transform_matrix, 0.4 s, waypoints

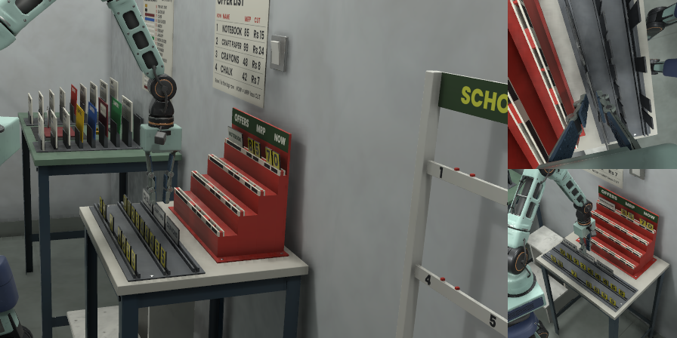R 438 192 72, 0 -1 -100, -96 -29 0, 21. Base. Camera 509 -1495 572, 10 97 -24, 99 -9 5
matrix: 0.291 -0.957 -0.001 0.438 -0.957 -0.291 -0.009 0.192 0.009 0.003 -1.000 0.072; gripper: 0.021
base: 0.000 0.000 0.000

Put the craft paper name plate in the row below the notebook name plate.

matrix: 0.291 -0.957 -0.001 0.439 -0.957 -0.291 -0.009 0.194 0.008 0.004 -1.000 0.039
